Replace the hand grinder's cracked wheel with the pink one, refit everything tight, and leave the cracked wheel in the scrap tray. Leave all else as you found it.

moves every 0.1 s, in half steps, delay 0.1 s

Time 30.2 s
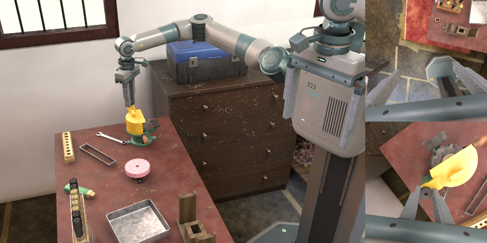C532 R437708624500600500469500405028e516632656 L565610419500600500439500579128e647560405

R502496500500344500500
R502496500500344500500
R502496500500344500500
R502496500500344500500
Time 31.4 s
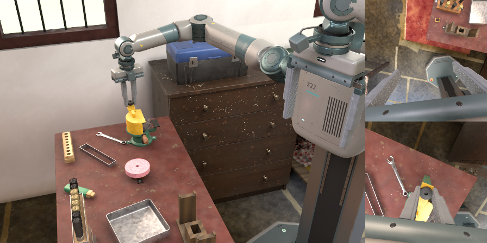C532 R437708624500600500580500560028e516632656 L565610419500600500439500579128e647561405

R502494500500344500500
R502492500500346500500
R502492500500366500500
R502492500500410500500
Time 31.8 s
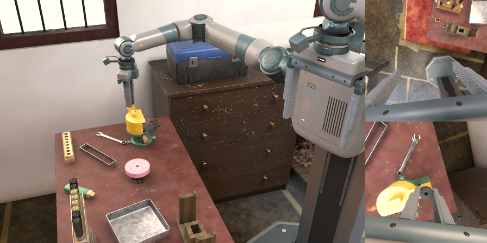C532 R437708624500600500508500600028e516632656 L565610419500600500439500579128e647561405

hold
hold
hold
hold
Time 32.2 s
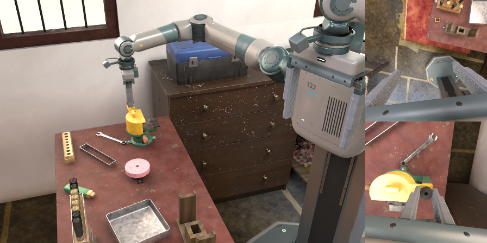C532 R437708624500600500479500598028e516632656 L565610419500600500439500579128e647561405

hold
R504496500
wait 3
R502494500500546500511
R502494498500594500500
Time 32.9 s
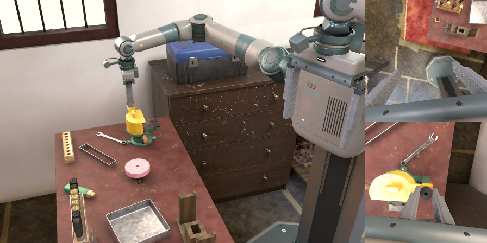C532 R437708624500600500480500598028e516632656 L565610419500600500439500579128e647560405

R502494498500632500500
R502496498500646500500
R502498500500652500500
R502498500500652500500
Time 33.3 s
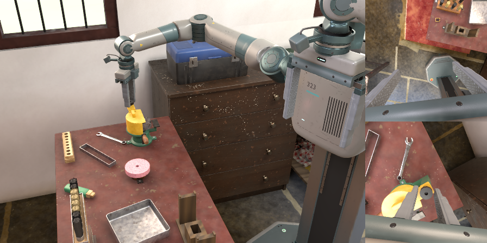C532 R437708624500600500545500589039e516632656 L565610419500600500439500579128e647560405

R504498500500654500500
R504498498500654500500
R504496498500654500500
R502498498500654502500
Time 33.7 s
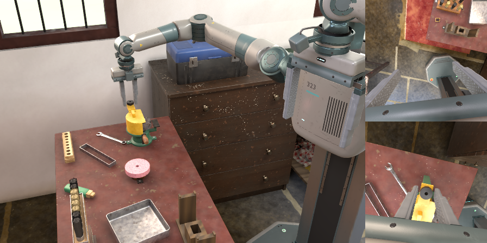C532 R437708624501600500596500526039e516632655 L565610419500600500439500579128e647560405

R502498500500654502500
R502498500500654500500
R502496500500654500500
R502496500500654500500
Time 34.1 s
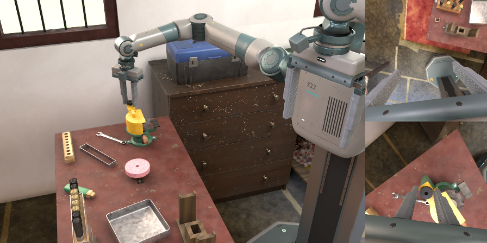C532 R437708624500600500584500446039e516631655 L565610419500600500439500579128e647560405

R502498500500654500500
R504498500500654500500e498508500
R504498500502654500500
R504498498502654500500
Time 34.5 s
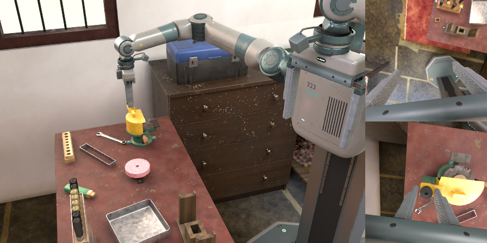C532 R437708624500600500516500401039e516631655 L565610419500600500439500579128e647561405

R502498498502656500500
R502498498500656500500
R502498500500654500500
R502498500500654502500
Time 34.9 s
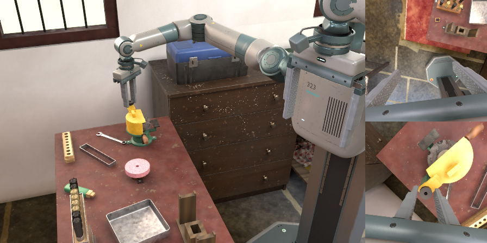C532 R437708624500600500437500422039e516632655 L565610419500600500439500579128e647561405

R504496500500654502500
R504496500500654500500
R504496500500654500500
R502498500500654500500
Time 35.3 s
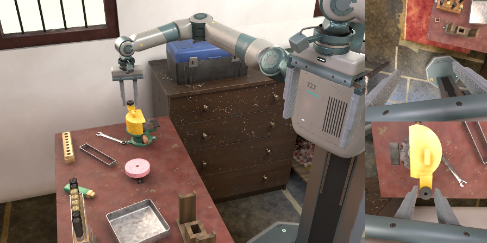C532 R437708624500600500400500495039e516631656 L565610419500600500439500579128e647561405

R502498500500654500500
R502498500500622500500
R504498500500580500461
R504498500500540500500
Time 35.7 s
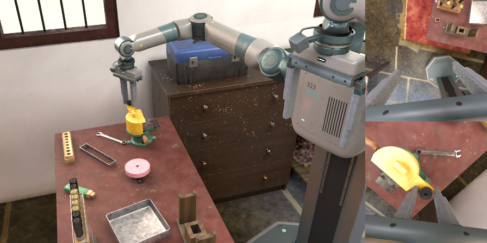C532 R437708624500600500424500565039e516631655 L565610419500600500439500579128e647561405

hold
R502496500500476500500
R502496500500426500500
R502496500500382500500
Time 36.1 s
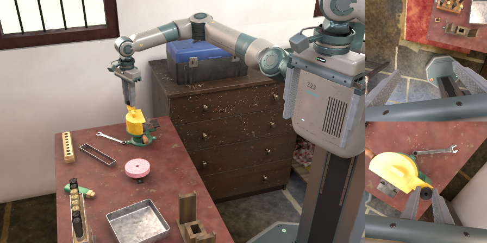C532 R437708624500600500427500568027e516630655 L565610419500600500439500579128e647561405

R502496500500358500500e498514500
R502496500500350500500
R502496500500346500500
R502496500500346502500
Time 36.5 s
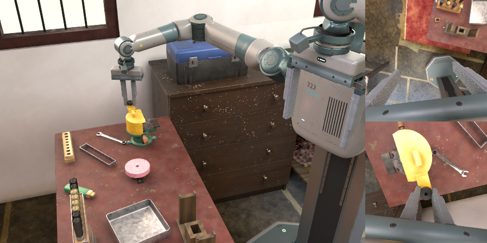C532 R437708624501600500400501501027e516631655 L565610419500600500439500579128e647561405

R502496500500344502500
R502496500500344500500
R500496500500344500500
R500496500500344500500
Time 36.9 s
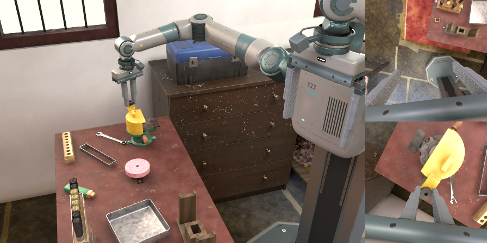C532 R437708624500600500433500426027e516631655 L565610419500600500439500579128e647561405

R500496500500344500500
R500496500500344500500
R500496500500346500500
R500496500500346500500
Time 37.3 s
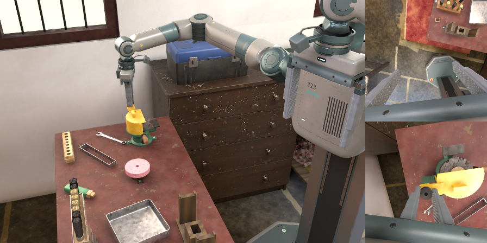C532 R437708624500600500511500401027e516631655 L565610419500600500439500579128e647561405

R500496500500346500500
R500496498500344500500
R500496498500344500500
R500496498500344500500
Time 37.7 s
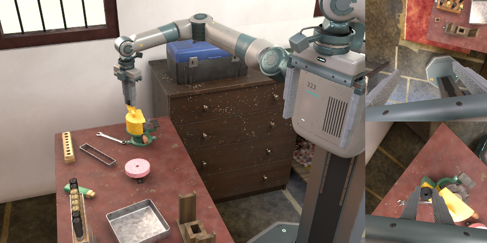C532 R437708625500600500581500442027e516631655 L565610419500600500439500579128e647561405

R500496498500344500500
R500496498500344500500
R502494498500344500500
R502494498498344500500e498510500
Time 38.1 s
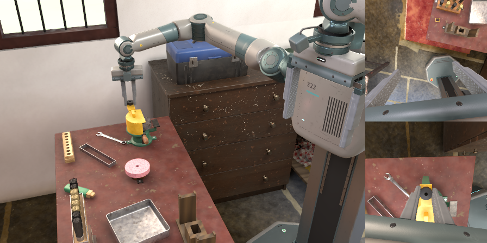C532 R437708625500600501597499522027e516631655 L565610419500600500439500579128e647561405

R502494498498344500500
R502494498498344500500
R502492498498346500500
R502492498500346500500
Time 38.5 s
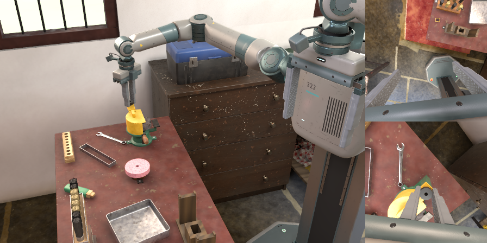C532 R437708625500600500548500588027e516632656 L565610419500600500439500579128e647561405

R502492498500366500500
R502492498500410500500
hold
R502492498500482500500
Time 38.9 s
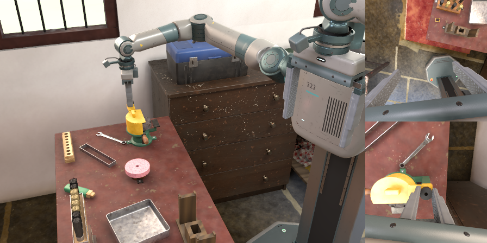C532 R437708624500600500484500599027e516632656 L565610419500600500439500579128e647561405

hold
hold
R504492500
hold
R504496498
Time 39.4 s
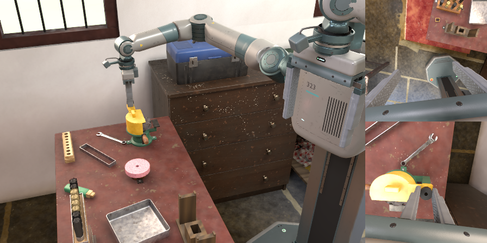C532 R437708624500600500479500598027e516632656 L565610419500600500439500579128e647561405

hold
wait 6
R504494500500546500512
R504494500500592500500
R504494500500630500500
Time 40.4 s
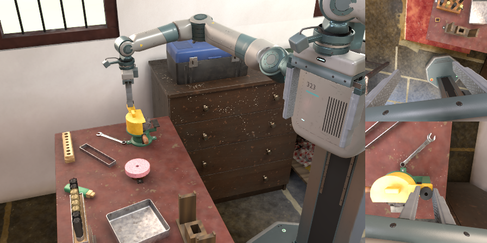C532 R437708624500600500490500599039e516632656 L565610419500600500439500579128e647561405

R502496500500646500500
R502498500500652500500
R502498500500654500500
R502498500500654500500
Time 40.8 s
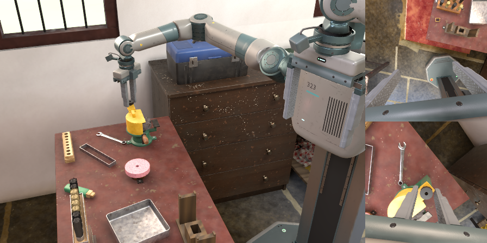C532 R437708624500600500563500578039e516631655 L565610419500600500439500579128e647561405

R502496500500654500500
R504496500500654500500
R504498500500654500500
R504498500500654500500
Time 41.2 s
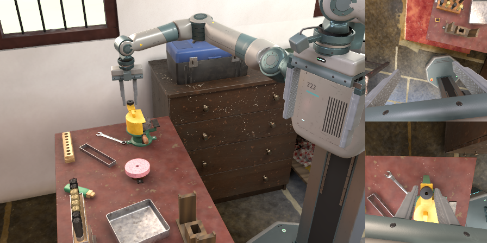C532 R437708624500600500600500506039e516631655 L565610419500600500439500579128e647561405

R502498498500654500500
R502498498500654500500
R502498498502654500500
R504498500502654500500
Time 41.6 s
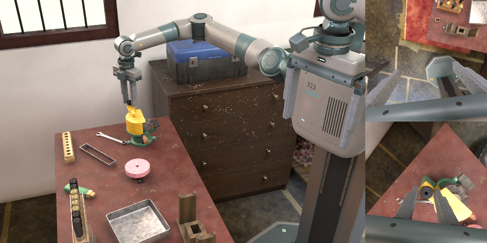C532 R437708624500600500571499430039e516631655 L565610419500600500439500579128e647561405

R504498500502654500500e500506500
R502498500500656502500
R502496500500656502500
R502498500500654500500
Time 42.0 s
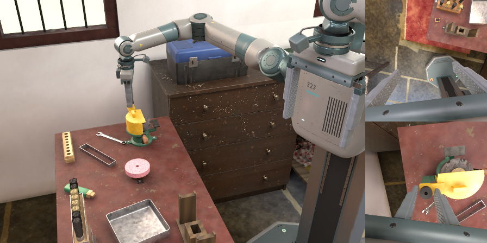C532 R437708624500600500495500400039e516631655 L565610419500600500439500579128e647561405

R504496500500654500500
R504498500500654500500
R504498500500654500500
R504498500500654500500
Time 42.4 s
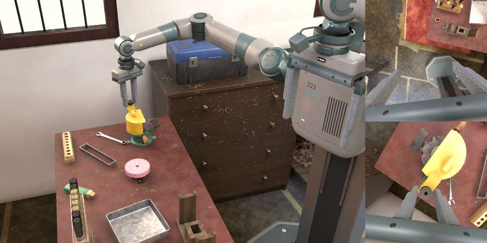C532 R437708624500600500422500437039e516630655 L565610419500600500439500579128e647561405

R502498498500654500500e494512497
R502498498500654500500
R502498498500654500500
R504498500500654500500
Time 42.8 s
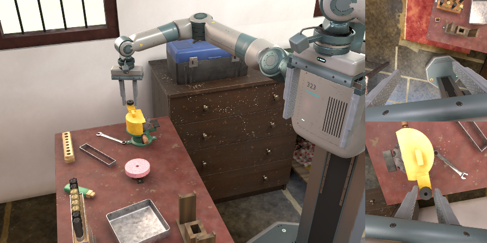C532 R437708624500600500401500515039e516631655 L565610419500600500439500579128e647561405

R504496500500622500500
R504496500500580500461
R502496500500540500500
R502498500500518500500
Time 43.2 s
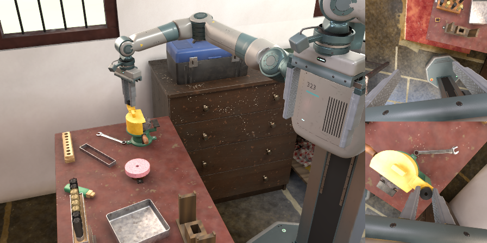C532 R437708624500600500429500570028e516630655 L565610419500600500439500579128e647561405

R502498500500476500500
R502498500500424500500
R502496500500382500500
R502496500500358500500
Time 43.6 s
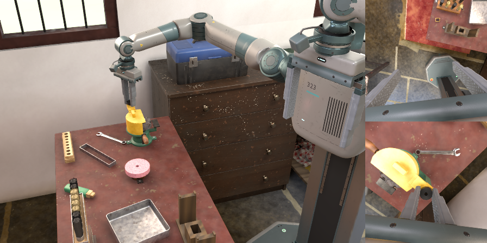C532 R437708624500600500418500557028e516630655 L565610419500600500439500579128e647561405

R502496500500350500500
R502496500500346500500
R502496500500346500500
R502496500500344500500
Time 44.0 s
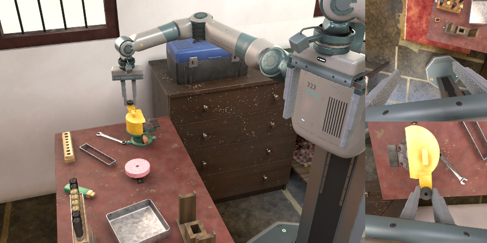C532 R437708624500600500402500480028e516630655 L565610419500600500439500579128e647561405

R502496500500344500500
R502496500500344500500
R502496500500344500500
R502496500500346500500
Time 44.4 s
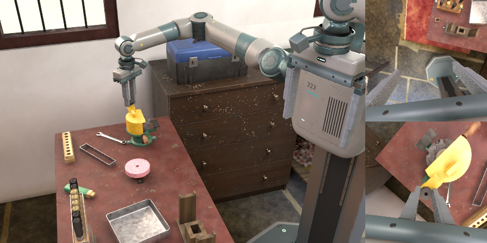C532 R437708624500600500450500413028e516630655 L565610419500600500439500579128e647561405

R500496500502346500500e494514497
R500496500502344500500
R500496500502344500500
R500496500500344500500
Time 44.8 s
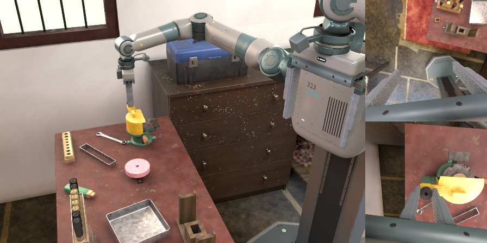C532 R437708624500600500531500405028e516630655 L565610419500600500439500579128e647561405

R500496500500344500500
R500496498500344502500
R500496498500344502500
R502496498500344502500
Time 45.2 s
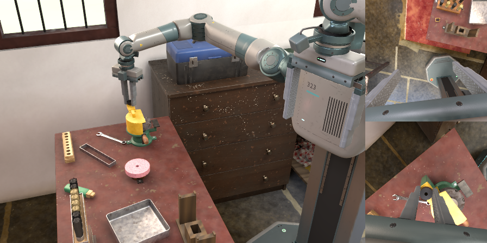C532 R437708625501600500592499460028e516631655 L565610419500600500439500579128e647561405

R502496498500344502500
R502496498500344502500
R502494498500346502500
R502494498500346500500
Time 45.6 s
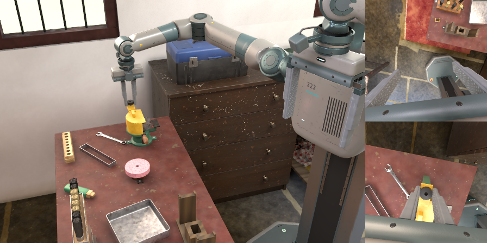C532 R437708625500600500591499542028e516631655 L565610419500600500439500579128e647561405

R502494498498346500500
R502494498498344500500e498512500
R502492498498344500500
R502492498500366500500
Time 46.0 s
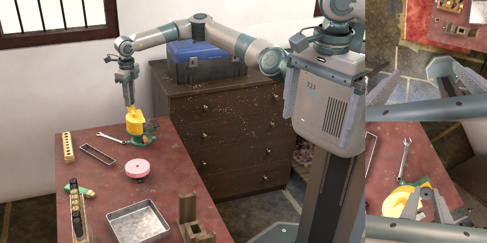C532 R437708624500600500529499596028e516631655 L565610419500600500439500579128e647561405

R502492498500410502500
hold
hold
hold
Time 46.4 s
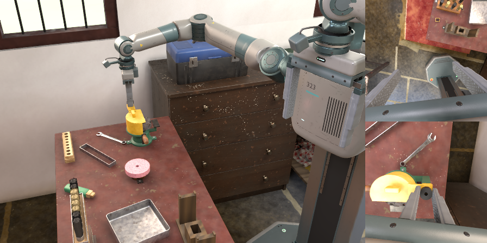C532 R437708624500600501481500598028e516631656 L565610419500600500439500579128e647561405

hold
hold
R504496498500500500500
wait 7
R502496498498546500511
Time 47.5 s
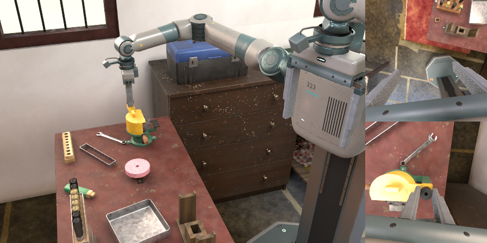C532 R437708624500600501480499598028e516631655 L565610419500600500439500579128e647561405

R502494498498592500500
R502494500500630500500
R502496500500646500500
R502498500500652500500
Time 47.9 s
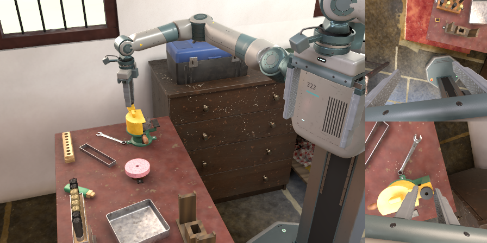C532 R437707624500600500526500597039e516631655 L565610418500600500439500579128e647561405

R504498500500654500500
R504498500500654500500
R504496500500654500500
R502496500502654500500
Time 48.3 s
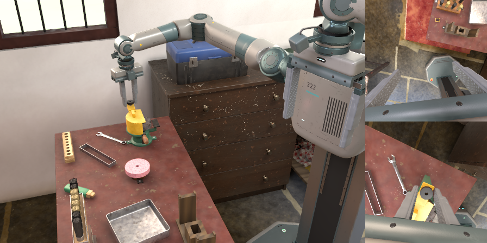C532 R437708624501600500589500546039e516631655 L565610419500600500439500579128e647561405

R502496500502654502500
R502498500500654502500
R504498500500654502500
R504498500500654500500
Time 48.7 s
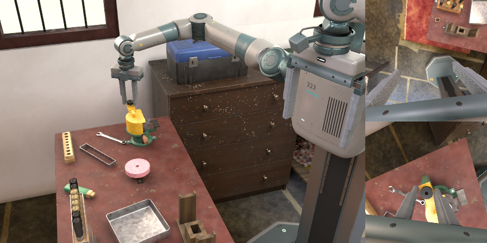C532 R437708624500600500593500464039e516631655 L565610419500600500439500579128e647561405

R504498500500654500500
R502498498500654500500
R502498498500654500500e500508500
R502498500500654500500
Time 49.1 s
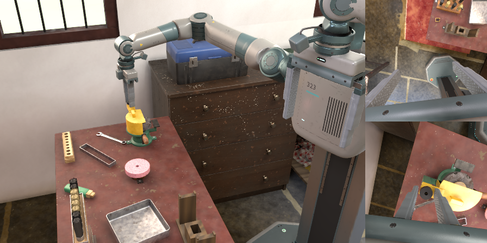C532 R437708624500600500536500407039e516630655 L565610419500600500439500579128e647561405

R502498500500654500500
R502498500500654500500
R504498500502654500500
R504498500502654500500
